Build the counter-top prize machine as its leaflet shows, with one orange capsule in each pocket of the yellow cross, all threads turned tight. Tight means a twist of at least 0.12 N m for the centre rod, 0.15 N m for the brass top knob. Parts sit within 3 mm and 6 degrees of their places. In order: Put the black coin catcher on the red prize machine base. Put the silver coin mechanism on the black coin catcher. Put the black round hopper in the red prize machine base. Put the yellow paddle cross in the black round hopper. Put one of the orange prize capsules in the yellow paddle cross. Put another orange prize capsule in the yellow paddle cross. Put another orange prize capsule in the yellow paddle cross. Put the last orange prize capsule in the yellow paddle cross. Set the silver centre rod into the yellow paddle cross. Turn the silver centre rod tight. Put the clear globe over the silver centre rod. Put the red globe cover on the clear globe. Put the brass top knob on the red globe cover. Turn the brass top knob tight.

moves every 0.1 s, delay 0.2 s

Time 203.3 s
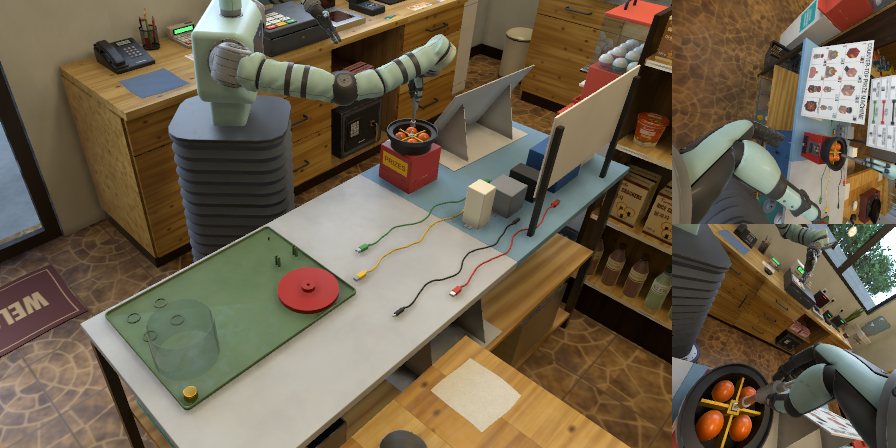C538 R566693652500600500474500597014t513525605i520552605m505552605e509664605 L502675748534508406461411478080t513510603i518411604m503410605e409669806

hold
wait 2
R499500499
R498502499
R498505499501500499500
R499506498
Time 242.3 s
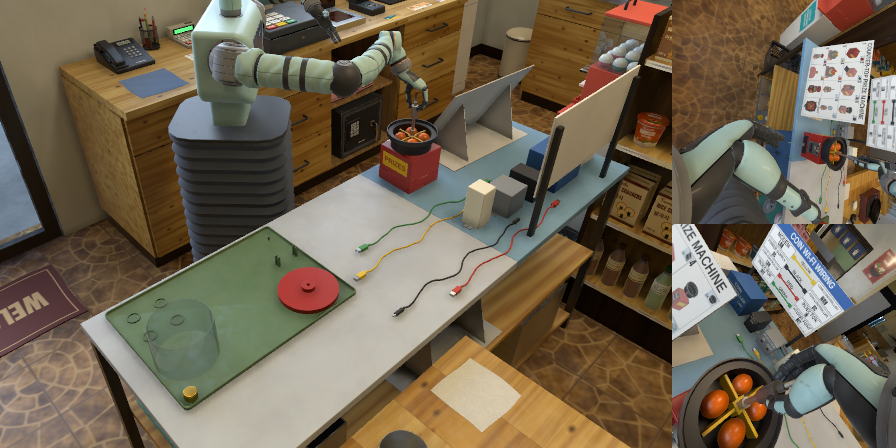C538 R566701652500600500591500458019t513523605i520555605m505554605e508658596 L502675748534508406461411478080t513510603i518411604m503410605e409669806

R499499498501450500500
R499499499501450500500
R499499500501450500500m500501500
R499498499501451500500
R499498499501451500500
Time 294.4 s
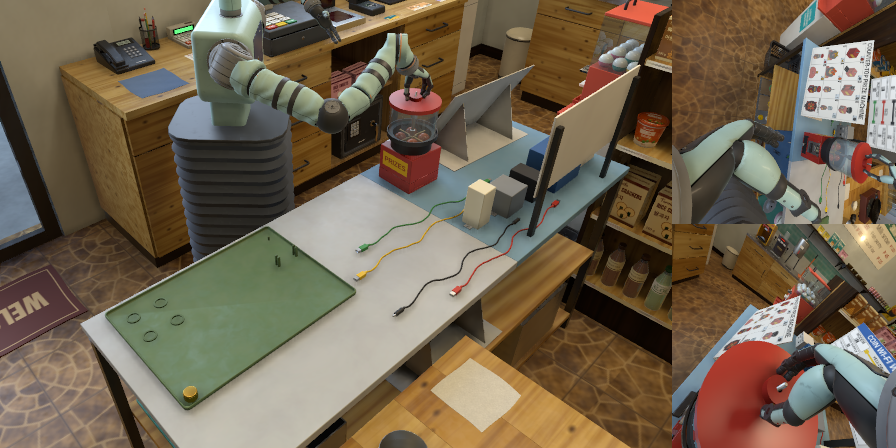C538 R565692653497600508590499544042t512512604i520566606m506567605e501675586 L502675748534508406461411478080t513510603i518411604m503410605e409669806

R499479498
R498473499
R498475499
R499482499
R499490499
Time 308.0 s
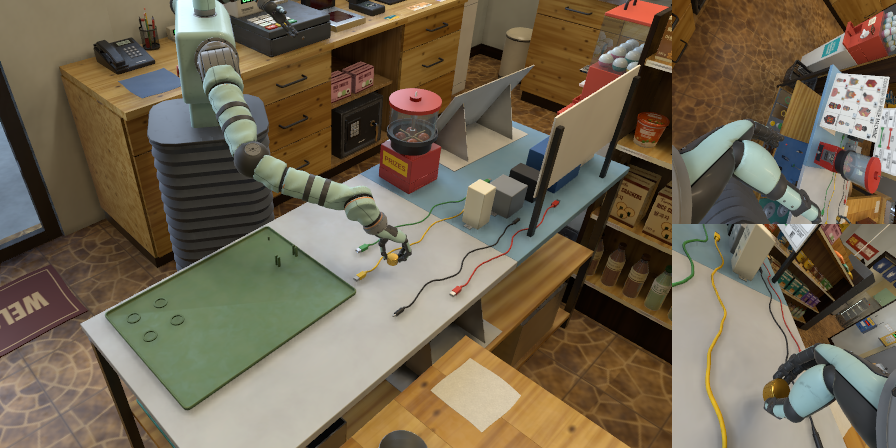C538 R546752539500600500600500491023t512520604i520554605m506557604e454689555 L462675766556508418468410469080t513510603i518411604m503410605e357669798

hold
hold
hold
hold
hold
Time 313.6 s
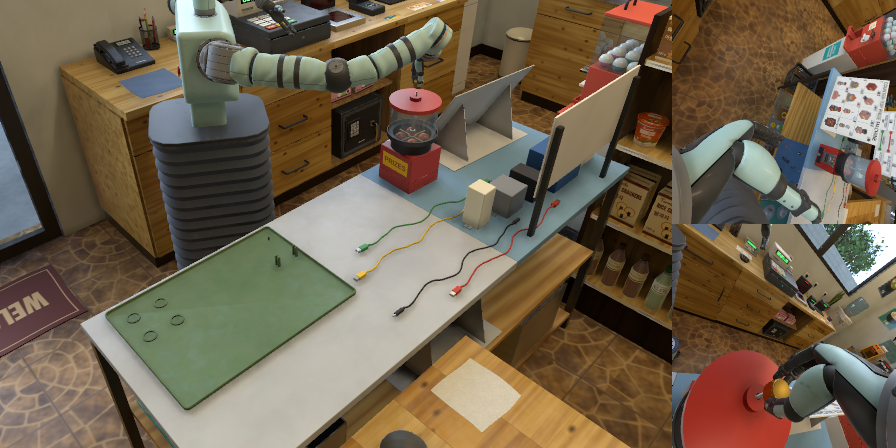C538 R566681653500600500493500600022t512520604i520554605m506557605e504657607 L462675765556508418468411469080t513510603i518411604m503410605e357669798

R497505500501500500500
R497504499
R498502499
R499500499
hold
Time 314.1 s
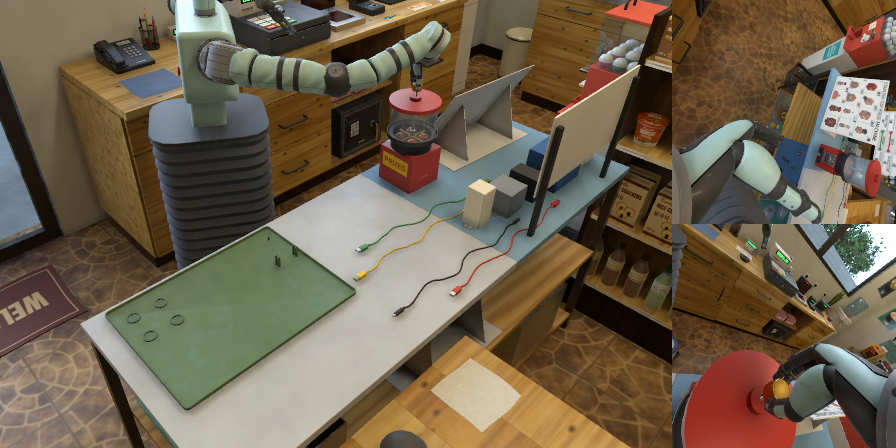C538 R565684653500600501493499600022t512520604i520554605m506557605e504659606 L462675765556508418468411469080t513510603i518411604m503410605e357669798

hold
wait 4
R498498499t501506499m500496498
hold
hold
hold
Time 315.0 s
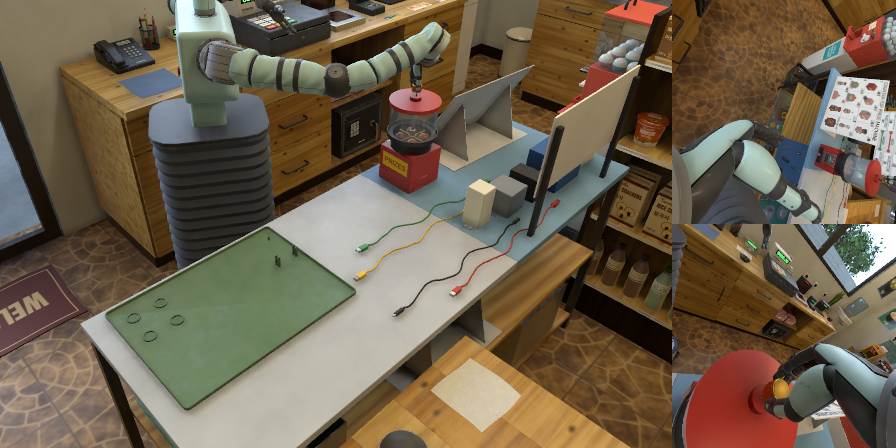C538 R565684653500600501493499600022t512520604i520554605m506557605e504660606 L462675765556508418468411469080t513510603i518411604m503410605e357669798

R499499499500500499500
R498500499501500498500
R498500499
R499500499
R499501499
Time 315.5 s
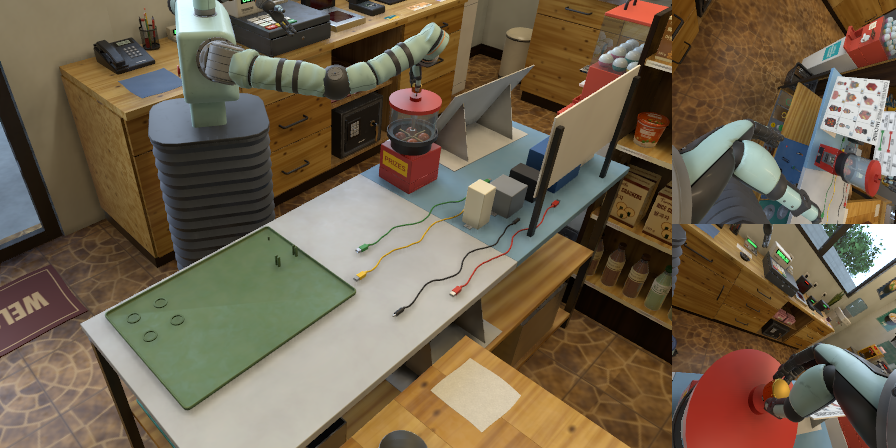C538 R565684653502600502493498600022t512520604i520554605m506557605e504661604 L462675765556508418468411469080t513510603i518411604m503410605e357669798

R499501499
R499502499
R498502499
R498502499
R499502499
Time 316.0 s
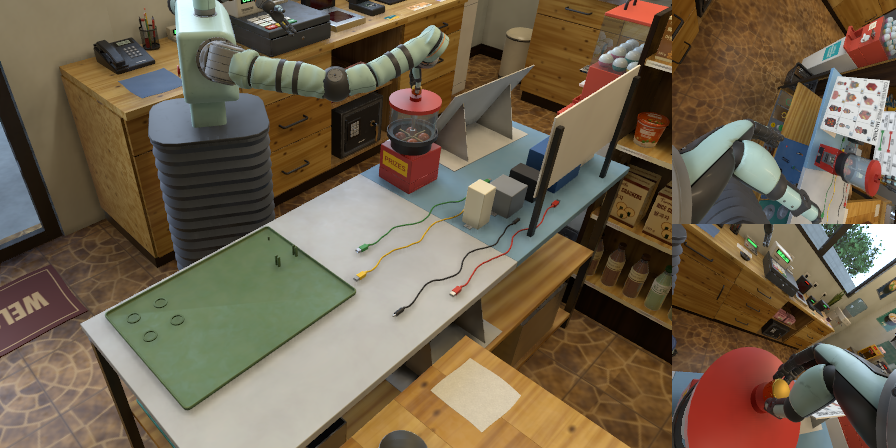C538 R565686653502600502493498600022t512520604i520553605m506557604e503662604 L462675765556508418468411469080t513510603i518411604m503410605e357669798

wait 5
Rt501503500i500499500m500498500
R499499500t499500500i500499500m500499500
Rt500499500i500501500m500501500
Rt500499500i500502500m500502500
R499499499t500498500i500503500m500503500
Rt500498500i500504500m500503500
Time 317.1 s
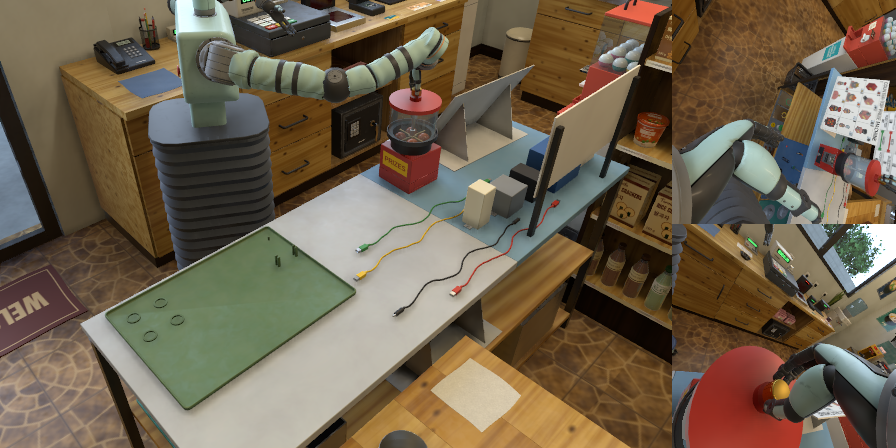C538 R565687653502600502493498600026t512518605i520555605m506558605e503662604 L462675765556508418468411469080t513510603i518411604m503410605e357669798

Rt500496500i500508500m500504500
Rt501498500
hold
Rt501501500m500501501
R499499499
R500500498499500500500
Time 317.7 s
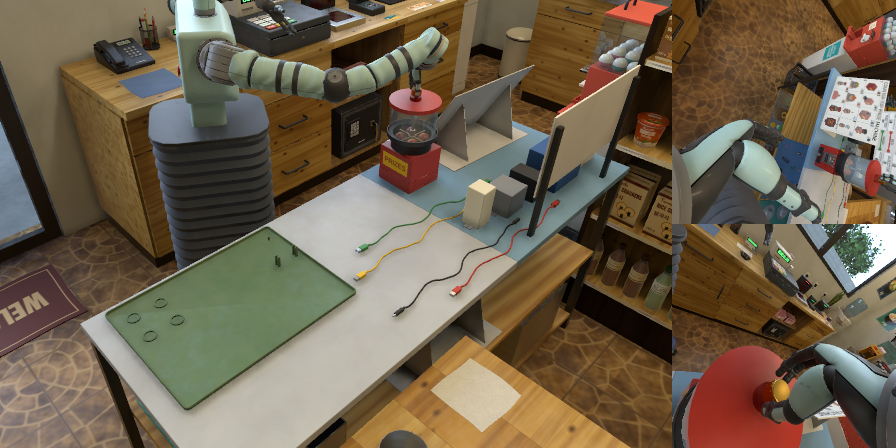C538 R565687653502600502493498600035t513515605i520563605m506562605e503662604 L462675765556508418468411469080t513510603i518411604m503410605e357669798

R501501498498500501500
R501501499
R500500499499500501500
hold
R499499499
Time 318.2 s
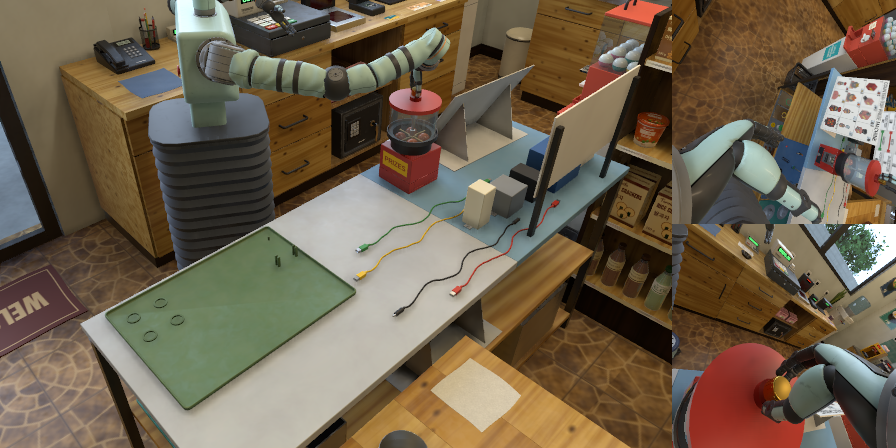C538 R566688653500600500493500600035t513516605i520563605m506563606e504661606 L462675765556508418468411469080t513510603i518411604m503410605e357669798

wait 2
R499499499501503499500t500506500i500495500m499494500
R499499498501507499500
R499499498501515500500t500506500i500495500m500494500
R499498498500524500500t500503500i500495500m500494500
R499498498500535500500t500500499i500495500m500499499
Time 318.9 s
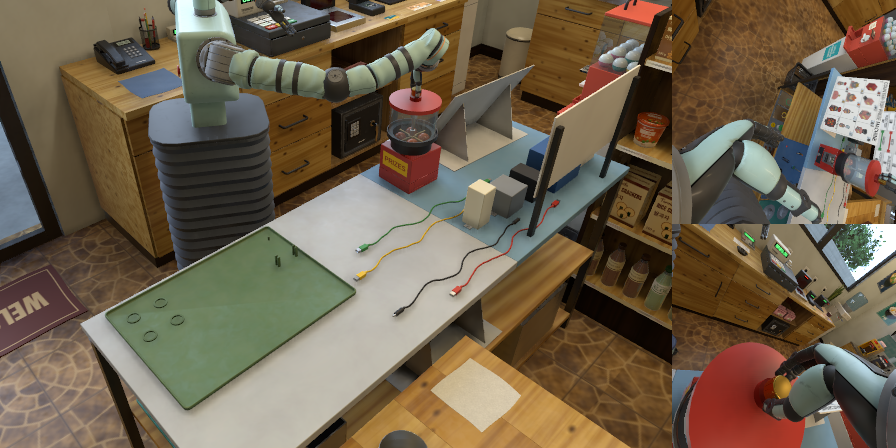C538 R566688653501600500502500600026t513520605i520559605m505558606e503663602 L462675765556508418468411469080t513510603i518411604m503410605e357669798

R498499499500543500500t501504499i499499500m500497499
R498499499501546500500t501510498i499497499m500495498
R498498499501546499500t502516496i499495498m500492497
R499498499500546499500t503516496i499493498
R499498500500546500500m500491497
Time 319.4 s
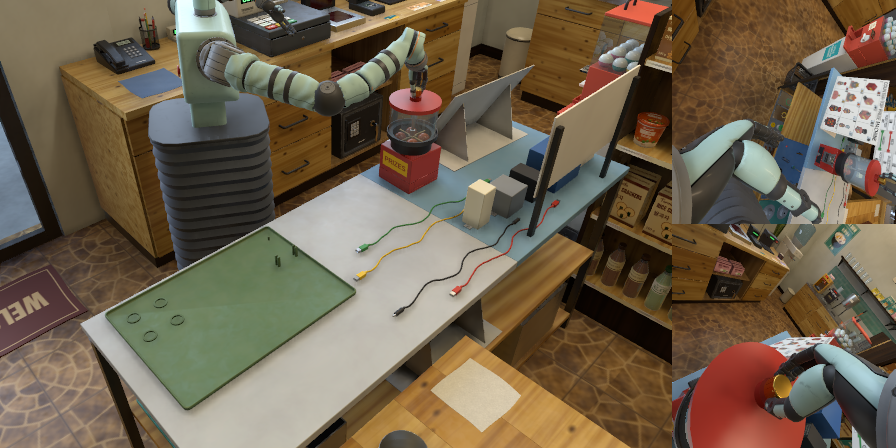C538 R566688652500600499568501573023t512521604i520557606m505556606e498664588 L462675765556508418468411469080t513510603i518411604m503410605e357669798

R499498500501547500500
R499498500500547500500
R499498500500547500500m499492497
R499498500499547499500
R499498500499546500500
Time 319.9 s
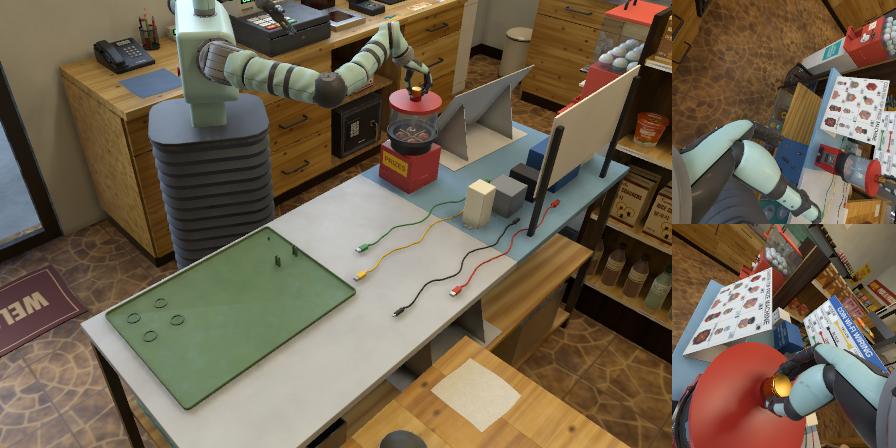C538 R566689652499600500600501493022t513522604i520557605m506556606e501657594 L462675765556508418468411469080t513510603i518411604m503410605e357669798

R500498500499544500500
R500498499499535500500
R499497499499522499500t501511497i499495498m500494498
Rt501504499i500498499m500498499
R500497498499497500500t500499500i500501500m500501500
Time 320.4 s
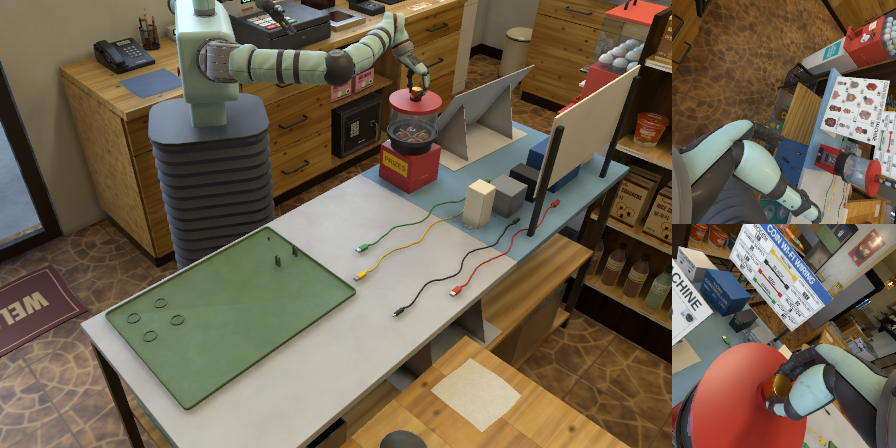C538 R566689653500600500568500426022t512522604i520557605m505556605e505650610 L462675765556508418468411469080t513510603i518411604m503410605e357669798

R499496499500485501500i500502500m500501500
R499497499500475501500t501499500i500502500m500502500
R499499498500465500500t501498500i500503500m500502500
R499499498500458500500t500496500i500503501m500503500
R499499498501454500500t500497500i500502500m500503499
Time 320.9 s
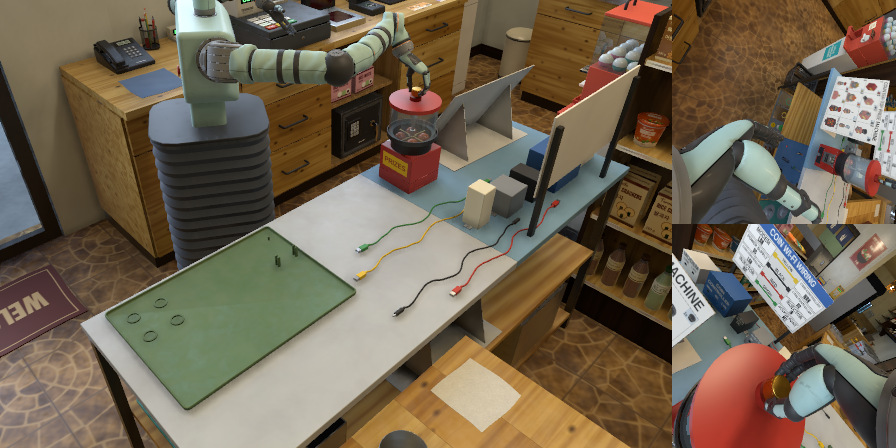C538 R566688653499600499583500445027t512520604i520559605m505559606e504654602 L462675765556508418468411469080t513510603i518411604m503410605e357669798

R499499498501454500500
R499499498501454500500
R499499499501453500500
R500499499501453500500e495515493
R500499499501454500500
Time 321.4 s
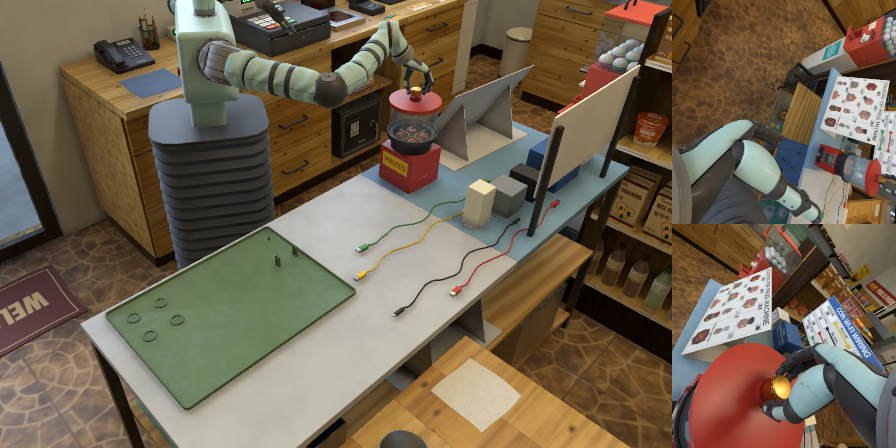C538 R565688653500600499596500528032t512517604i520562605m505562605e498661588 L462675765556508418468411469080t513510603i518411604m503410605e357669798

R499499499500454500500
R499499499500454500500
R499499499500454500500
R499499500500456500500t500504500i500498500m501498500
R499498500500465500500t500506500i500496500m501496500
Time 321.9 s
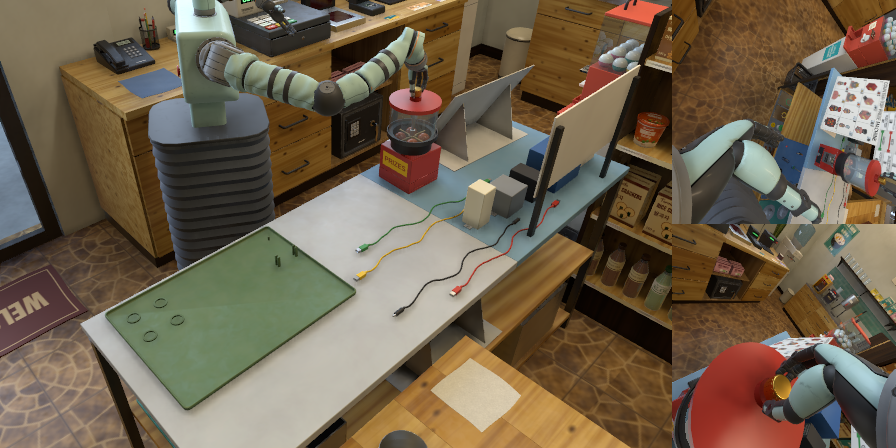C538 R566688652500600500539500592032t512517604i520562605m505562605e501665595 L462675765556508418468411469080t513510603i518411604m503410605e357669798

R499498500500477500500i500496500m500496500
R498498499500492500500t500505500i500496500m500496500
R498498499499504500500t500499500i500496500m500496500
R499499499499515500500i500498500m500501500
R499499499500525500500t501507498m500498499
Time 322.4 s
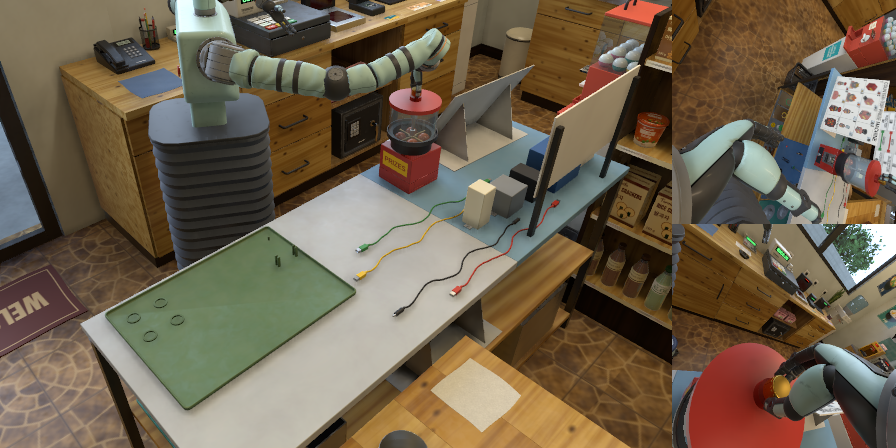C538 R566688653500600501496499600025t512520605i520557605m505558605e503662604 L462675765556508418468411469080t513510603i518411604m503410605e357669798

R499499498500535500500t502515497i499497499m500496499
R499499498500543500500t503518495i499495498m500494498
R498498499500546499500i499493498
R498498500501546499500t502515496i499492498m499493498e494496484
R499498500501546500500
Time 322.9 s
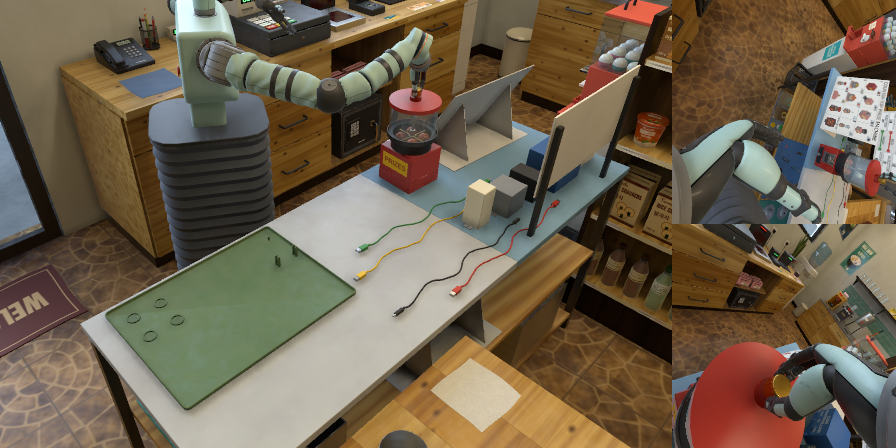C538 R566688652500600499555501584022t512523604i520557605m506557605e498664589 L462674765556508418468411469080t513510603i518411604m503410605e357669798

R499498500500546500500
R499498500500546500500
R499498500500546500500
R500498500500547500500
R500498499500547500500
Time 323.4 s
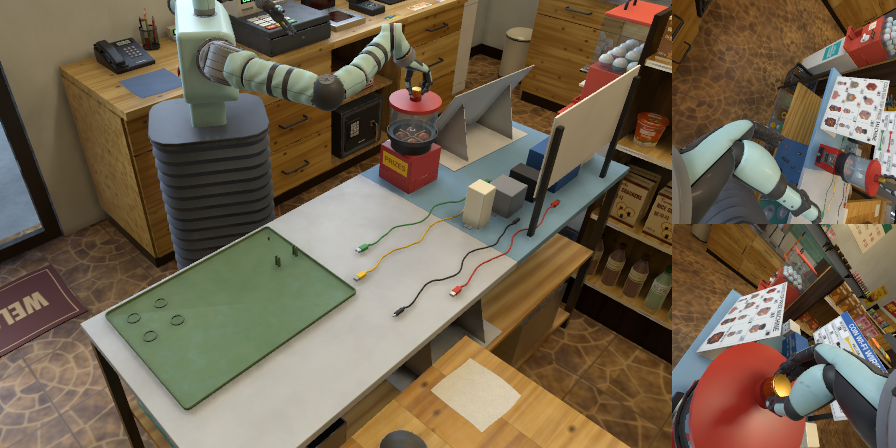C538 R566688652500600500599500511022t512523604i520557605m505557605e500658591 L462675765556508418468411469080t513510603i518411604m503410605e357669798

R500498499499547500500
R500498499499545500500
R500498499499534500500
R499497499499522500500
R499497498499512500500
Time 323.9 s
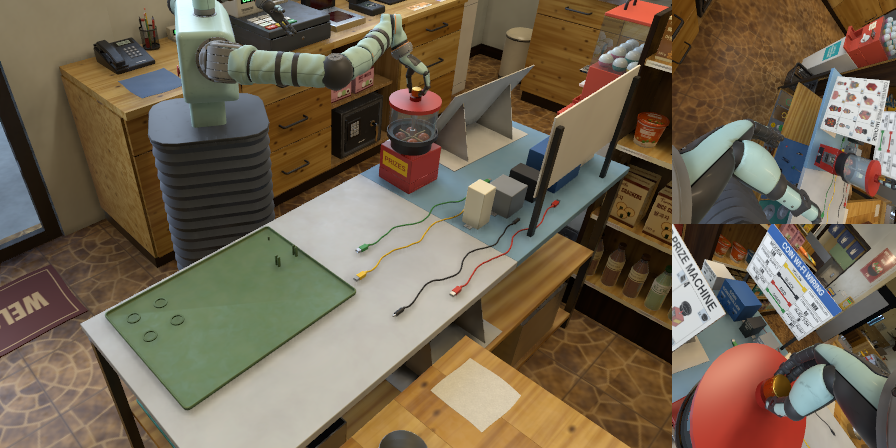C538 R566688653500600500574500432022t512522604i520557605m505556605e505651609 L462675765556508418468411469080t513510603i518411604m503410605e357669798

hold
hold
R499498498500497501500t503512497i499495499m500495498
R499498499500492501500t501504499i500498499m500498499
R499498499500484500500t500499500i500501500m500501500
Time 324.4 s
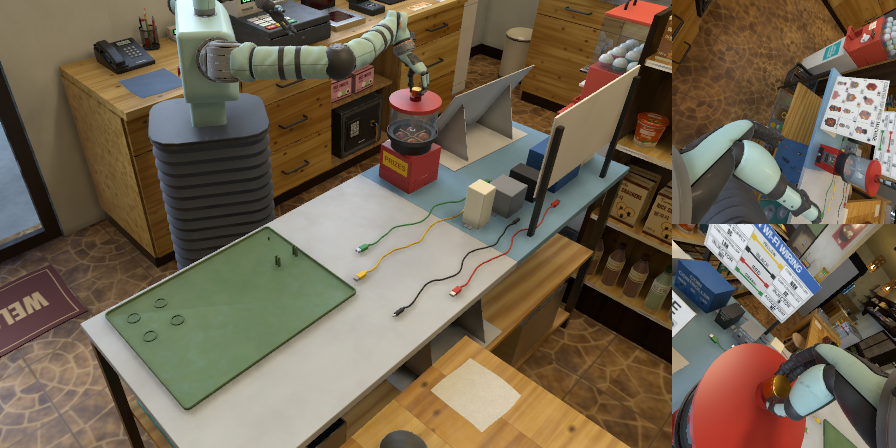C538 R566688653500600499563499422022t512522604i520557605m505556605e505649611 L462675765556508418468411469080t513510603i518411604m503410605e357669798

R500498498500475500500t499499500i500501500m500501500
R499498498501465500500t499498500i500502500m500502500
R499499499501458500500t499498500i500502500m500503500
R499499498500455500500t500497500i500503500m500504500
R499499498500454500500t500497500i500502500m500502500
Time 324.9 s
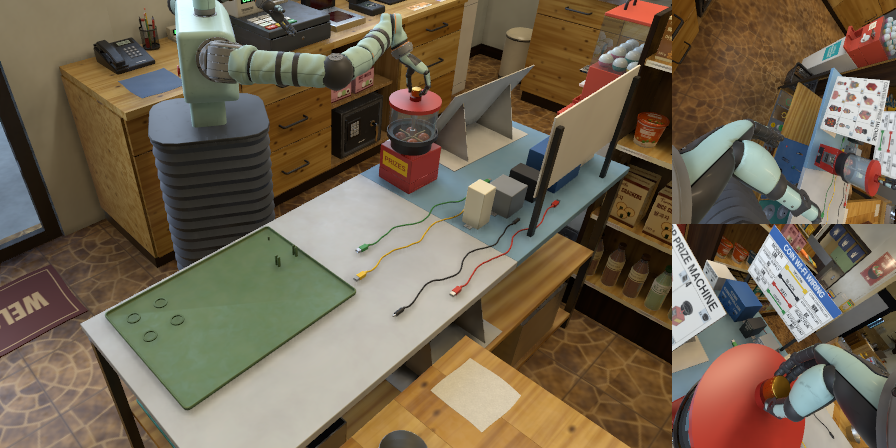C538 R566688653500600500591500459027t512520605i520559605m505559605e502656598 L462675765556508418468411469080t513510603i518411604m503410605e357669798

R499499499501453500500i500501500
R499499499501453501500
R499499498501454501500t501500500m501500500
R499499499501454500500
R500499499501454500500
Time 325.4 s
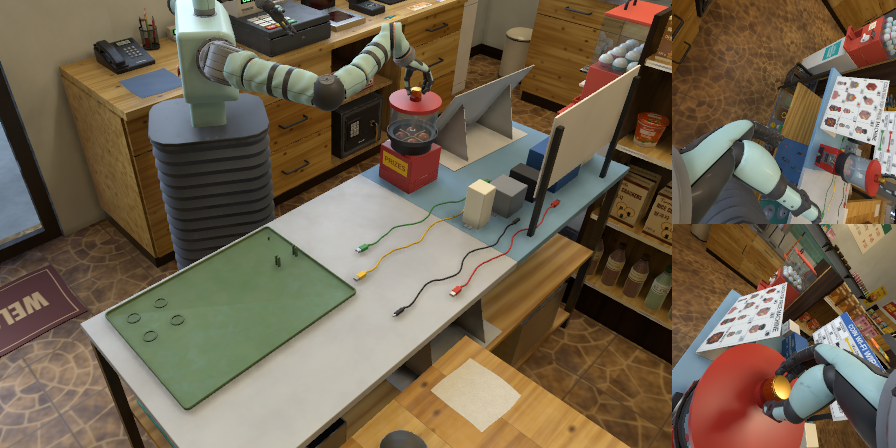C538 R566688652500600499589501545032t512517605i520561605m505561605e498662588 L462675765556508418468411469080t513510603i518411604m503410605e357669798

R500499499501454501500e507508520
R499499500500453500500
R499499500500455500500t500503500i500497500m500497500
R499498500500465500500t500505500i500495500m500495500
R498498500500478499500t500505500m500495500
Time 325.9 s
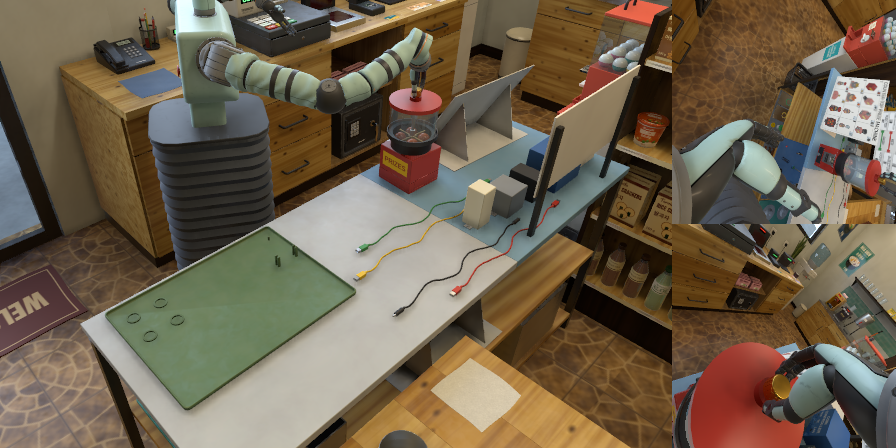C538 R566688652500600500522500598032t512517605i520561605m506561605e502663599 L462675765556508418468411469080t513510603i518411604m503410605e357669798

R498498500500492499500t500505500i500495500m500495500
R498498499499504500500t500501500i499500500m500499500
R499499498499515500500t501507498i499498499m500498499
R499499498500525500500t502513497i499495499m500495498
R499499498500535500500t502516495i499493498m499493497
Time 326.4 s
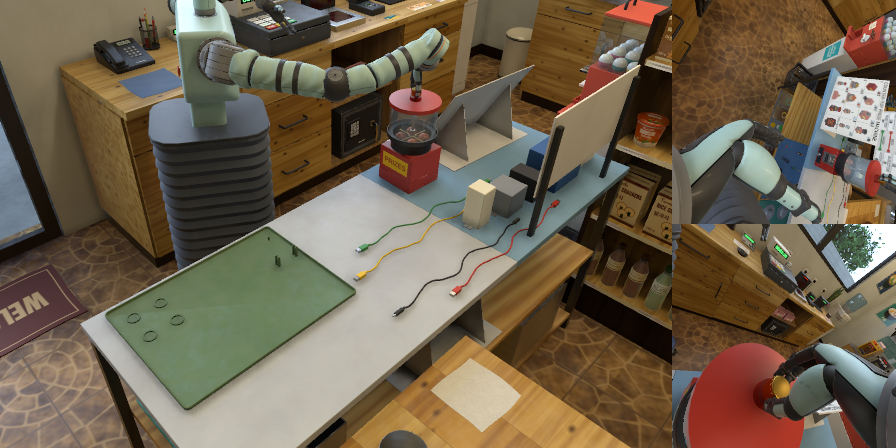C538 R566688653501600500501500600025t512519605i520557605m506557606e503663602 L462675765556508418468411469080t513510603i518411604m503410605e357669798

R498498499500543500500t502515496
R498498499501546500500t502515496i499492498m500492497
R499498499501546500500
R499498500500546500500
R499498500500547499500
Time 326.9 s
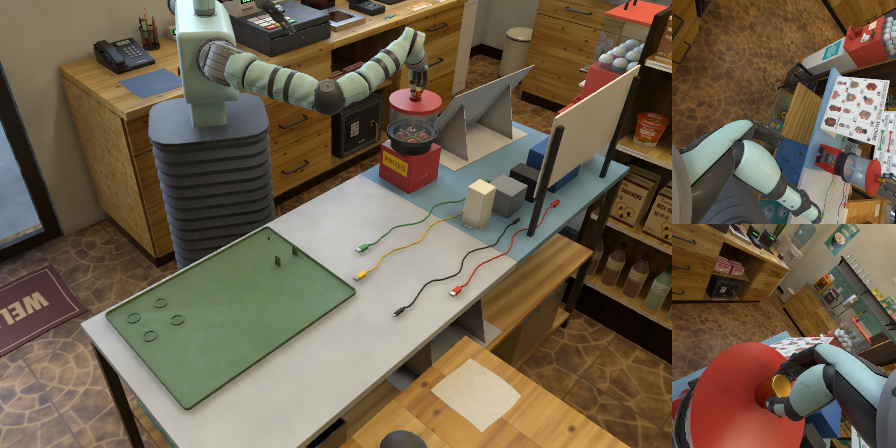C538 R566688652500600499568501573022t512522604i520557605m505556605e498663588 L462675765556508418468411469080t513510603i518411604m503410605e357669798

R499498500500547499500
R499498500500546500500
R499498500500546500500
R499498500499547500500
R499498500499547500500
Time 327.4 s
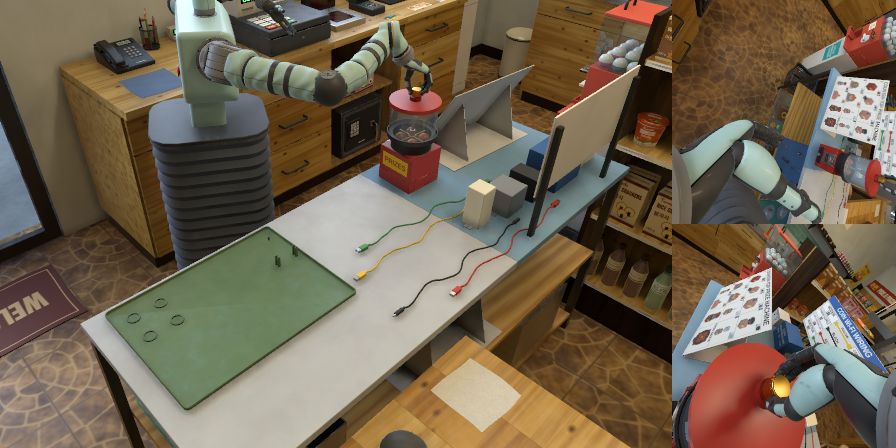C538 R566688652499600500600501494022t512522604i520556605m506556605e501656594 L462675765556508418468411469080t513510603i518411604m503410605e357669798

R499498499499545499500
R499497499499535499500
R500497499499522500500t502511497i499494498m499494498
Rt501504499i500498499m500498499
R499498499499497500500t500499500i500501500m500501500
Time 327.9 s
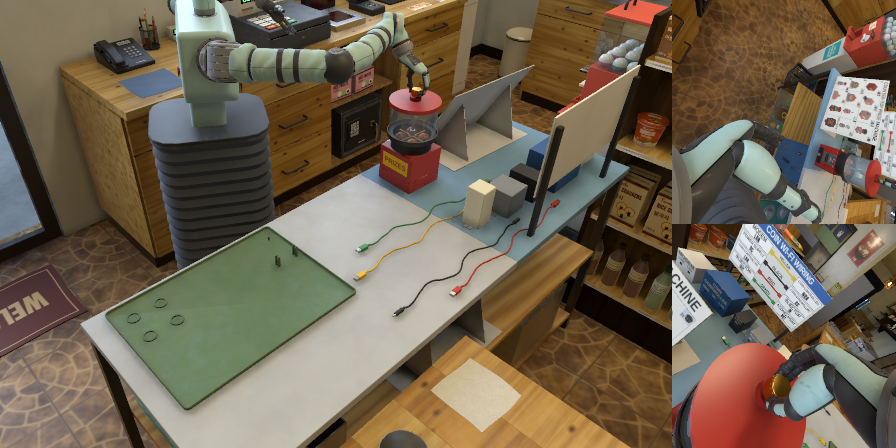C538 R566688653500600500568500426022t512522604i520556605m506556605e505649610 L462675765556508418468411469080t513510603i518411604m503410605e357669798

R499498499499485500500i500502500
R499498499500475500500t500499500i500502500m500502500
R499498499501465501500t500498500i500502500m500502500
R499499498501458501500t500497500i500503500m500503500
R499499498500455500500
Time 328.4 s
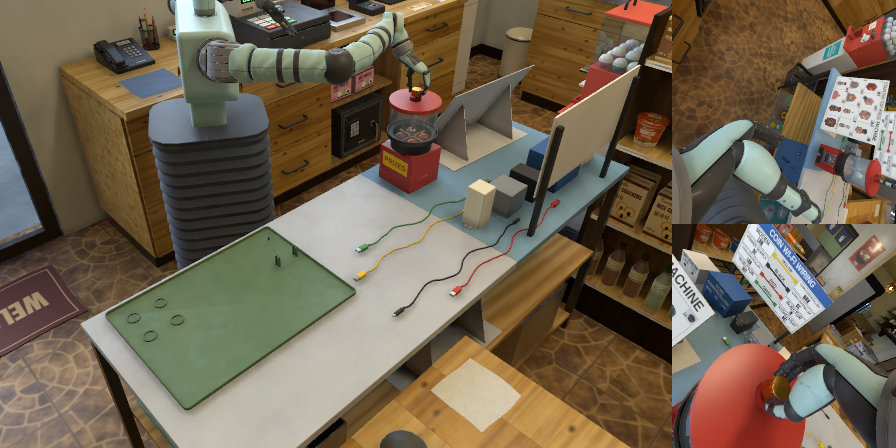C538 R566688653500600499583500445027t512520604i521559605m506559605e504653602 L462675765556508418468411469080t513510603i518411604m503410605e357669798

R499499498500454499500
R499499498501453500500t501499500m500501500
R499499498501453501500
R499499499501454500500
R500499499501454500500
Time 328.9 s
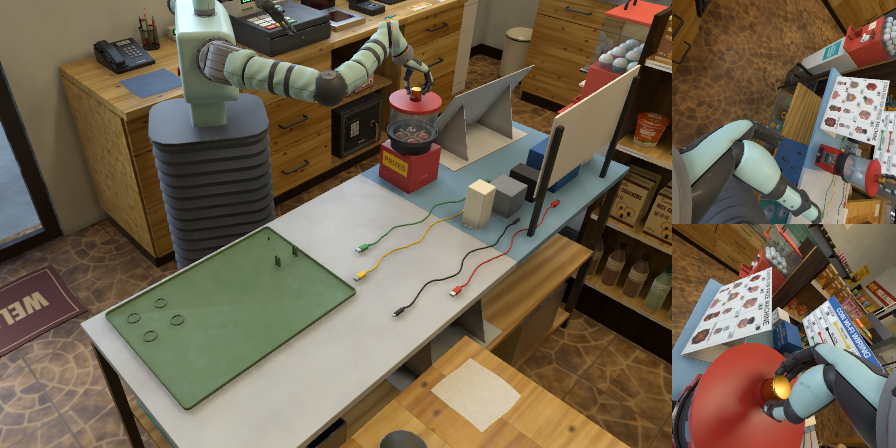C538 R566688652500600499596500528032t512517604i521561605m506561605e498660588 L462675765556508418468411469080t513510603i518411604m503410605e357669798

R500499499501454501500e504511511
R499499500501454501500
R499499499500453500500
R499499499500455499500t500503500i499498500m500497500
R499498500501466499500t500505500i499496500m500495500
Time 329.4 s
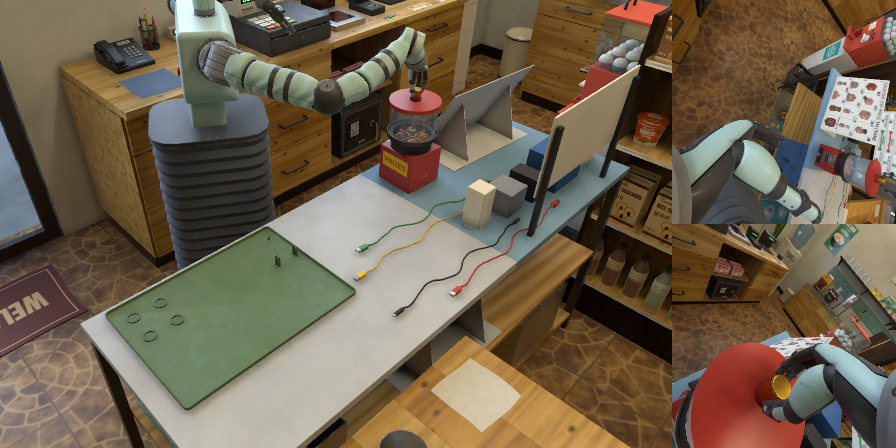C538 R566688652500600500539500592032t512517604i521561605m506562605e501664595 L462675765556508418468411469080t513510603i518411604m503410605e357669798

R498498500500478500500i500496500m500495500
R498498500499492500500t500504500i500496500m500495500
R499498499499504500500t500499500i500496500m500499500
R499499498500515500500i500496500
R499499498500525500500t501504499i500499500m500497499
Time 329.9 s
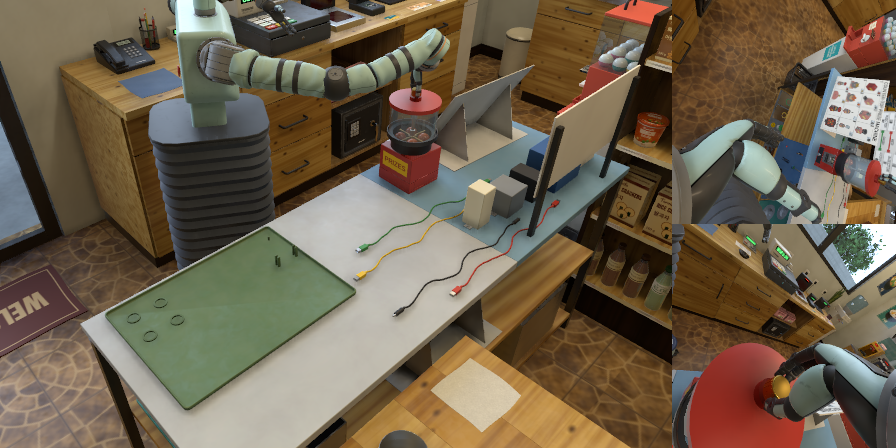C538 R566688653500600501497499600025t512520605i520557605m506557606e503661604 L462675765556508418468411469080t513510603i518411604m503410605e357669798

R499499498499535500500t501511498i499498499m500495498
R499499498500543500500t502516496i499495498m499492497
R499499499501546499500t502516496i499493498m499491497
R499498499501546499500
R499498499500546500500
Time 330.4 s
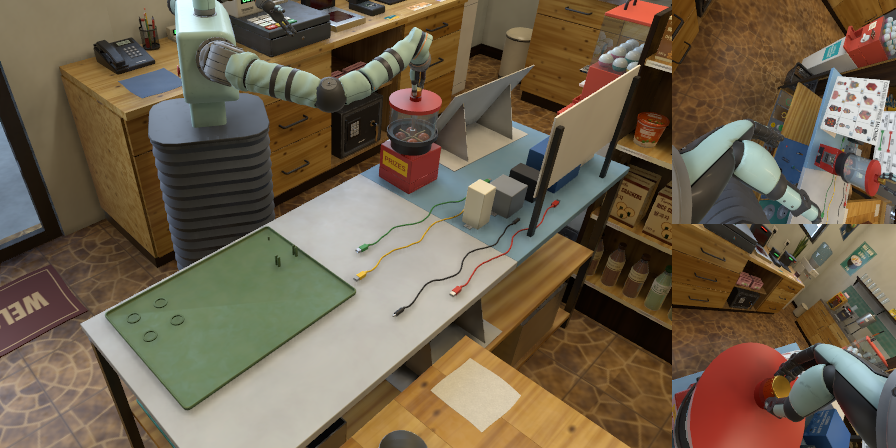C538 R566688653500600499554501584022t513522604i520556605m505557605e498663589 L462675765556508418468411469080t513510603i518411604m503410605e357669798

R499498499500546500500t501514496
R499498499501547499500e506491511
R499498499501547499500
R499498499500546500500
R499498499500546500500
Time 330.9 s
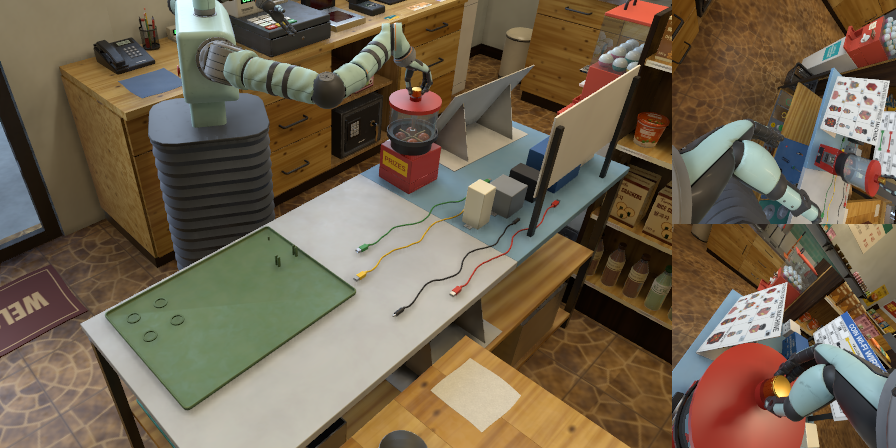C538 R566688653500600500599500511022t513522604i520556605m505556605e500657591 L462675765556508418468411469080t513510603i518411604m503410605e357669798

R499498499500547500500
R499498499500545500500
R499498498499534500500
R499498498499522500500
R498498498500512500500t500512497i499495498m500493497
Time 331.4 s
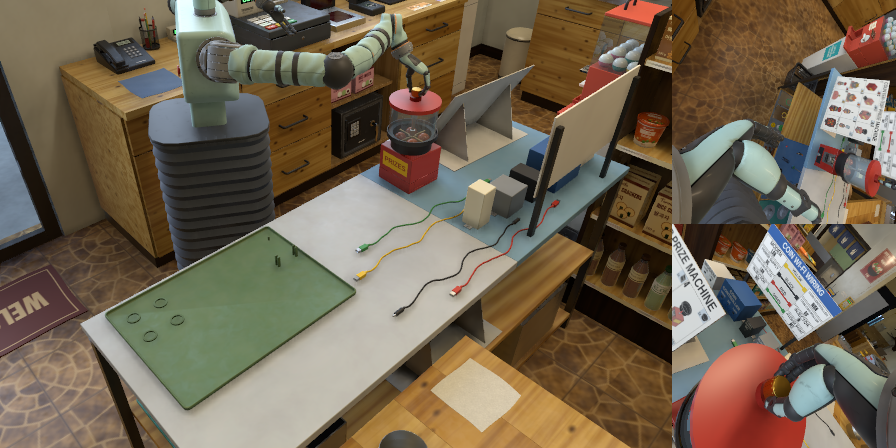C538 R566688653500600500574500432022t513522604i520556605m505556605e505650609 L462675765556508418468411469080t513510603i518411604m503410605e357669798

Rt500510498i499496499m500494498
hold
Rt500512497m500493497
R498498499500499500500t500510498m500495498
R499498499500497500500t500503500i500499500m500498500
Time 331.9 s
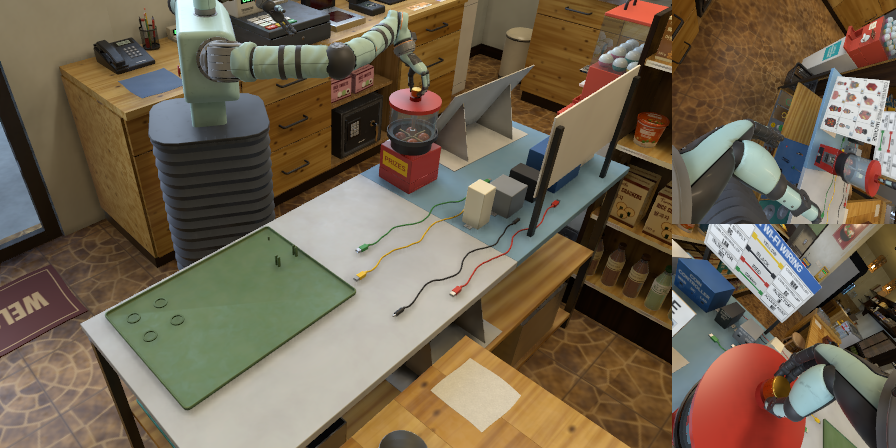C538 R566688653500600499562500422023t513521604i520556605m505556605e505649612 L462675765556508418468411469080t513510603i518411604m503410605e357669798

R499498499501493500500t500499500i500501500m500501500
R498498498501484500500t500499500i500501500m500501500
R498499498500475500500t500498500i500502500m500502500
R499499499500465500500t500498500i500502500m500502500
R499499499501458500500t500497500i500503500m500503500
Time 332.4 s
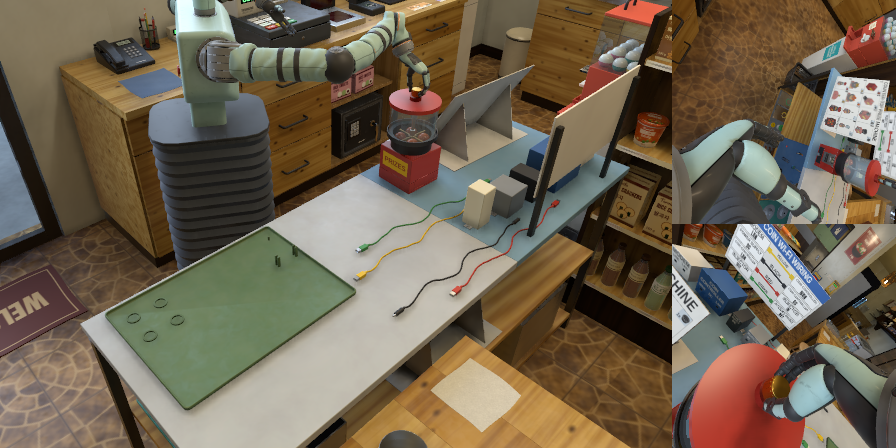C538 R566688653500600499579500439027t513519605i520558605m505558606e504651605 L462675765556508418468411469080t513510603i518411604m503410605e357669798

R499499498501454500500
R499499498500453500500
R499499499500453500500m500501500
R499499499501454500500t500501500
R500499499501454500500
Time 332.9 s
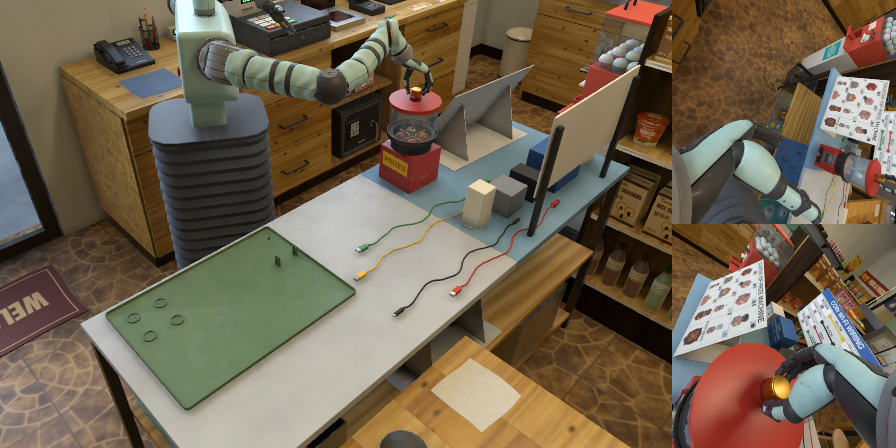C538 R566688653500600498598500520032t513516605i520561605m505561606e499659590 L462675765556508418468411469080t513510603i518411604m503410605e357669798

R500499499501454501500m500500499
R500499499501454501500
R499499499501454500500
R499498499501454500500
R499498500501455500500t500503500i500497500m500498500
